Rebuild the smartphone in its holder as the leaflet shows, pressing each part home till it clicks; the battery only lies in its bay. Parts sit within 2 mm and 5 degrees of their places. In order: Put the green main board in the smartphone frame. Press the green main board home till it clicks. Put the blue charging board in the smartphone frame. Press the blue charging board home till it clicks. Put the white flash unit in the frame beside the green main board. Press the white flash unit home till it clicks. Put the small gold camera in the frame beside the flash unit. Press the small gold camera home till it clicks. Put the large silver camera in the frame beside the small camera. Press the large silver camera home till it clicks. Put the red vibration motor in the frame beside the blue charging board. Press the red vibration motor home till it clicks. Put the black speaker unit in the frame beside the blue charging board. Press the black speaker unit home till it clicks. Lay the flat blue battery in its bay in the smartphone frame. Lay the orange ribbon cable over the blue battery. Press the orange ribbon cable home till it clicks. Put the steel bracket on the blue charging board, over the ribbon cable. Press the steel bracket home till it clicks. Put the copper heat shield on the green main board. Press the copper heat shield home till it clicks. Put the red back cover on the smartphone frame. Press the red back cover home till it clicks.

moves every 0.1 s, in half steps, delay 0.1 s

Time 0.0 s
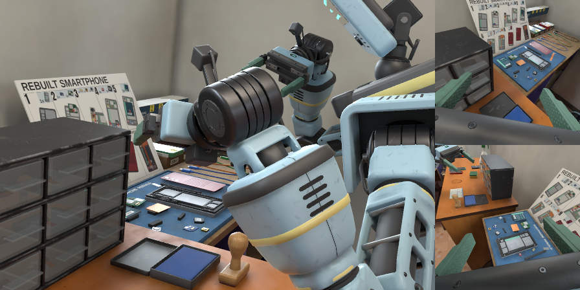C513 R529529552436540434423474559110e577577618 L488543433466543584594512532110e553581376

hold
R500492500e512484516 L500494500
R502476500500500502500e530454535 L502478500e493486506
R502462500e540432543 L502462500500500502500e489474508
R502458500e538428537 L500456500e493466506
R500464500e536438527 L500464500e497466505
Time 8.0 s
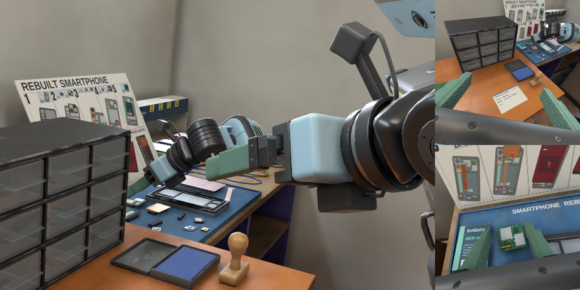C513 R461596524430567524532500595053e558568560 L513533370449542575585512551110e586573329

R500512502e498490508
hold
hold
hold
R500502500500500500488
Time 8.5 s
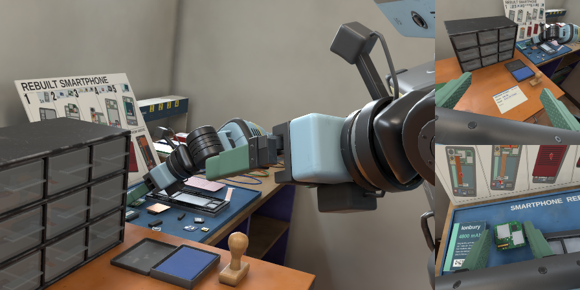C513 R461599524430567523531500595053e558566562 L513533370449542575585512551110e586573329

hold
R500500500
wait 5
R500500502
hold
hold
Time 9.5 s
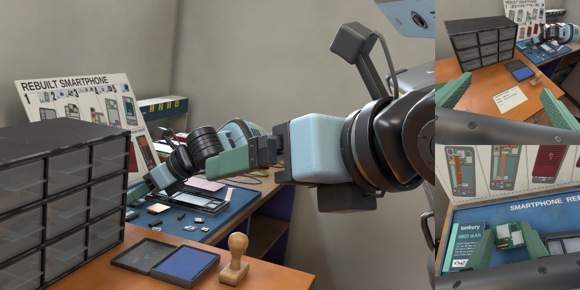C513 R461599525430567523531500595045e558566562 L513533370449542575585512551110e586573329

hold
R504486504e500484512
R512474512e500470524
R530472530500504500500e514474540
R548480546500506500500
R558484560500508500500
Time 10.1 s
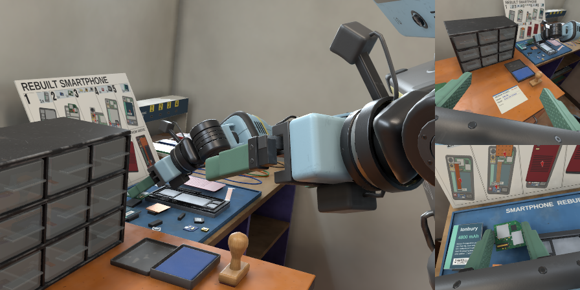C513 R466595529430567525533500594045e561561570 L513533370449542575585512551110e586573329

R562490564500508500500
R554498554500508500500
R542504540500506500500
R522508522
R508510510
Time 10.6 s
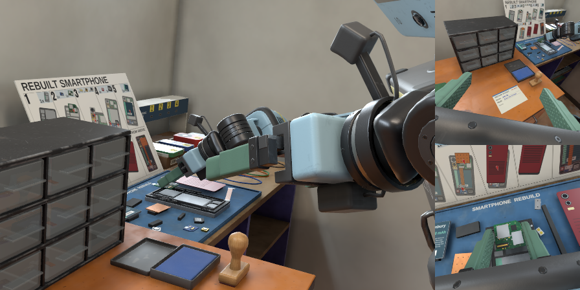C513 R480593543431567529539500592045e572562582 L513533370449542575585512551110e586573329

R500506502
hold
hold
R500500500
R500502500
R500506500
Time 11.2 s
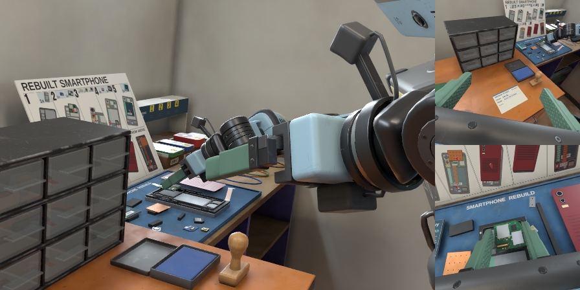C513 R480595543432567529539500592045e572562582 L513533370449542575585512551110e586573329

R500512500
R500510500
R500506500
hold
hold
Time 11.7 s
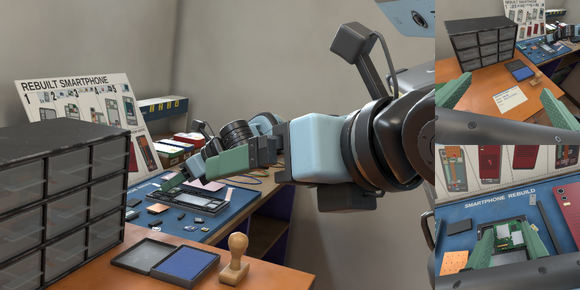C513 R480596543431567529539500592045e573563582 L513533370449542575585512551110e586573329

hold
R500500500500500498510
R500500500500500500506
hold
hold
hold
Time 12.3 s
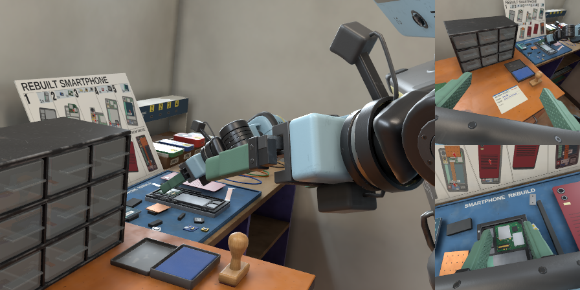C513 R480596543431567529539500592051e573563582 L513533370449542575585512551110e586573329

hold
R498500502500500498460
R498500502500500498460
R498500502500500500463
hold
R500504500
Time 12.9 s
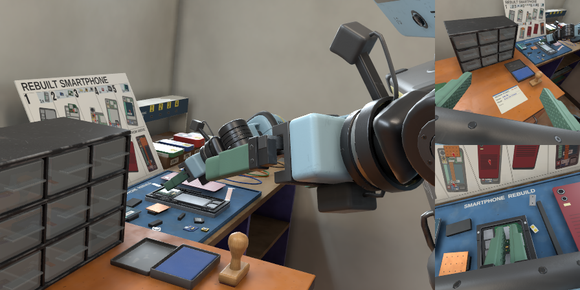C513 R480597544432567529539500592000e572563582 L513533370449542575585512551110e586573329

R500508500
R502514500
R502520502
R504526502
R504530502
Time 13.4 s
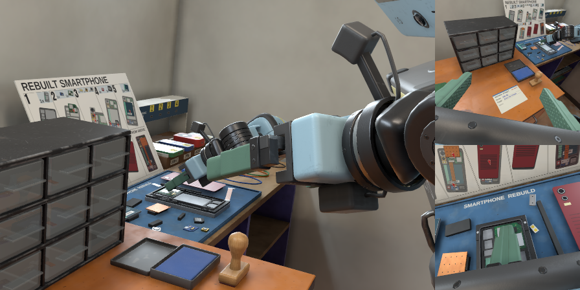C513 R480597544430566529539501592000e573564582 L513533370449542575585512551110e586573329

R502532502
hold
hold
hold
R504538504
R504542504
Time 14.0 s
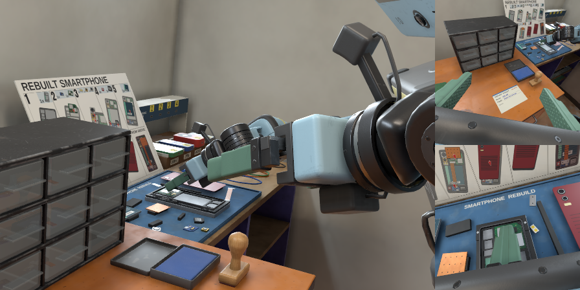C513 R480597544429565529539501592000e573564582 L513533370449542575585512551110e586573329

R506542504
hold
hold
hold
R504522504e496494500
R504500502e494484504
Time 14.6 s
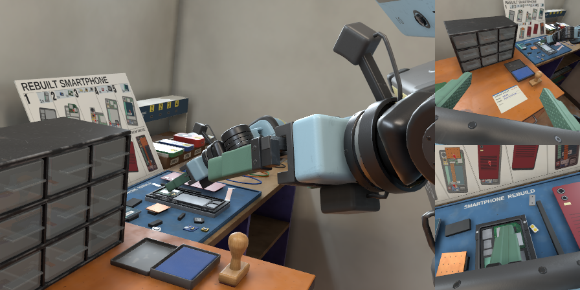C513 R480597544429564529539501592000e574565582 L513533370449542575585512551110e586573329

R502466496498496492500
R502432486498488492530
R510424464496470488500
R516442444494452484500
R516468436496442482500
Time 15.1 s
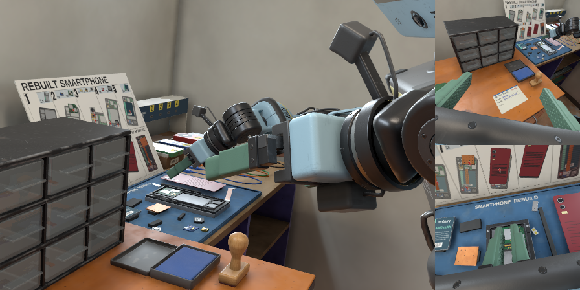C513 R481586540432570520528500596019e572557584 L513533370449542575585512551110e586573329

R516492434498440480500
R518506432500442480500
R520514432502442480500
R520518432504440482500e480490486
R520522432506440482500e472488478
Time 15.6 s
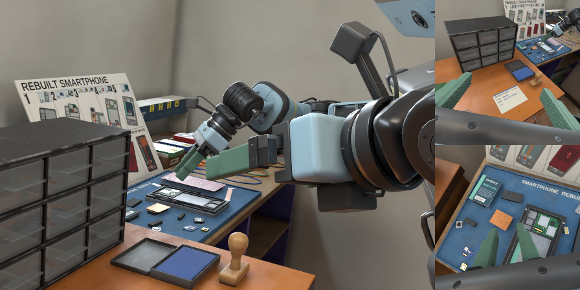C513 R487584522444582485474500597030e570553584 L513533370449542575585512551110e586573329

R520528432510440482500
R520528434512442484500
R522532434512444486500
R522532440512446488500
R518530450510454490500
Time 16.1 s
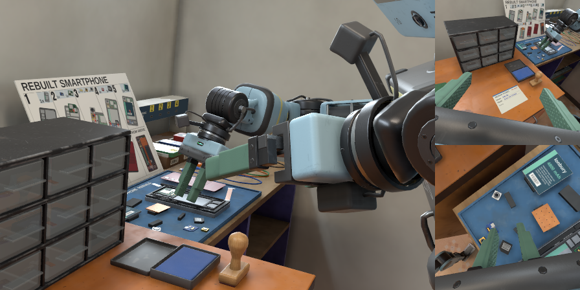C513 R492591504471591469428500569030e562551576 L513533370449542575585512551110e586573329

R514526462508466494500
R508522478506480496500
R504516490504490498500
R502508496
hold
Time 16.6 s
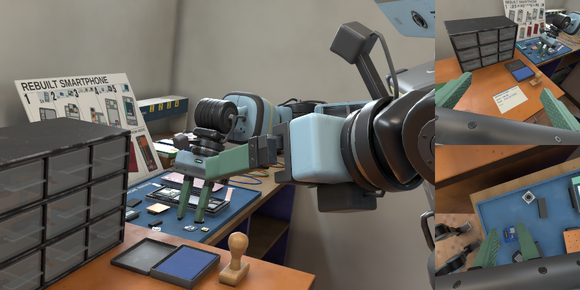C513 R496597495485594470411501546030e556552568 L513533370449542575585512551110e586573329

hold
hold
R500514500
R498528500
R498524500
R500512500
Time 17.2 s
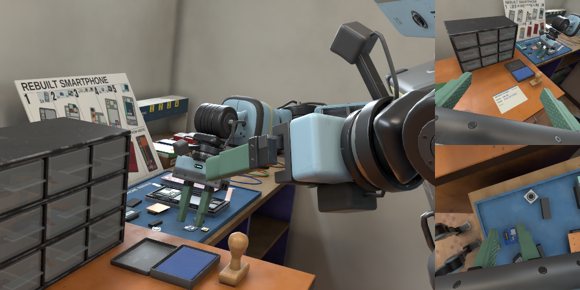C513 R495601495485594469411501546030e557554568 L513533370449542575585512551110e586573329

hold
hold
R500500500500500500487
hold
hold
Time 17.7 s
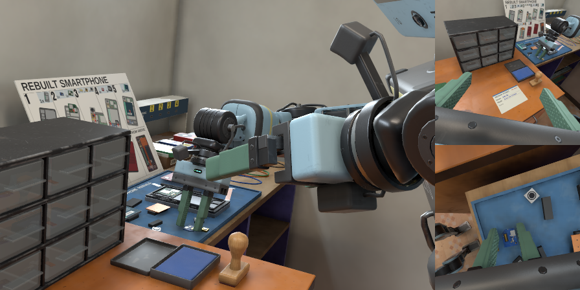C513 R496602495485594469411501546021e557555568 L513533370449542575585512551110e586573329

hold
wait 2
R500494502500508500500
R500488506500518500500
R502488512500528500500
R502492516500538500500
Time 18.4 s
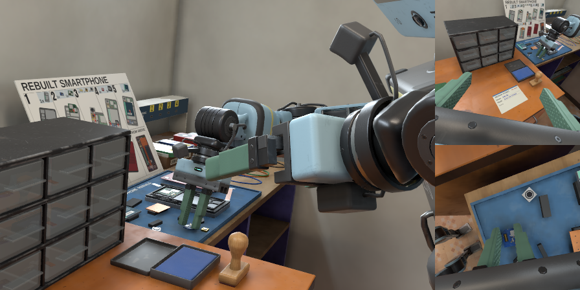C513 R496600496482594471416501554021e558554569 L513533370449542575585512551110e586573329

R504492520500550500500
R504492524500556500500
R504494526500560500500
R504494526500560500500
R506494524500560500500
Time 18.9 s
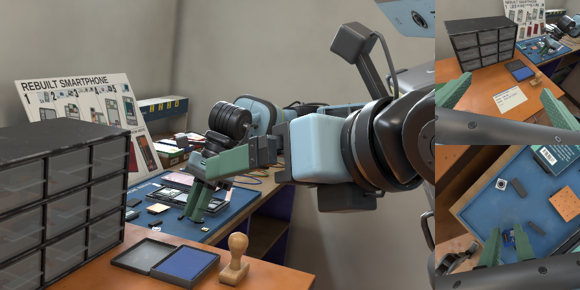C513 R497598502471594483452501587021e560554572 L513533370449542575585512551110e586573329

R506494524500560500500
R506494526502562500500
R508494526500562500500
R508496526500560500500e494498494
R508496526500560500500e492498490
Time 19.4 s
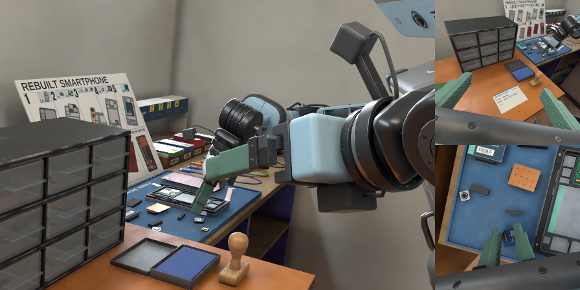C513 R498597508466594500501501600021e560555572 L513533370449542575585512551110e586573329

R508494524500560500500e492502488
R510496524500560500500e494504488
R510498526500560500500e492500488
R510496524500560500500e488480494
R512496524500560500500e486458498
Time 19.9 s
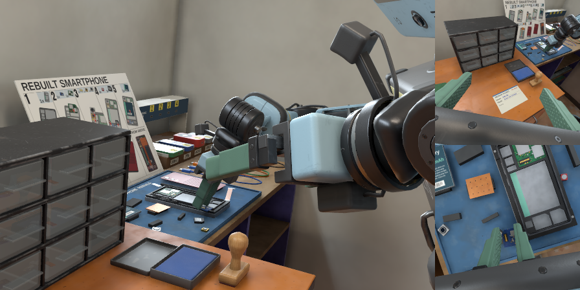C513 R500596515471594518555501584021e558555569 L513533370449542575585512551110e586573329

R510494524500560500500e486446500
R510496524500560500500e486444498
R512498522498560500500e488446498
R512496522498560500500e490450496
R512496522498562500500e494468496
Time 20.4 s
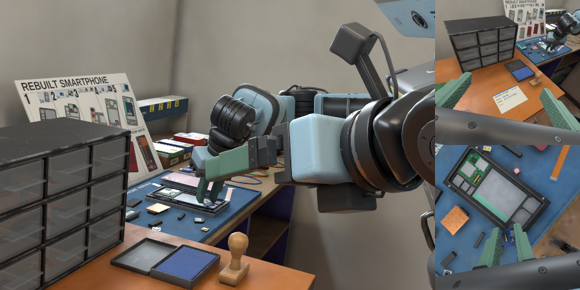C513 R503595522486594531591500541021e555542569 L513534370449542575585512551110e586573329

R512498522500560500500e496474498
R512500522500560500500e498484500
R512498520500558500500e500490500
R512500516500552500500e500484500
R508502514500542500500e500486500
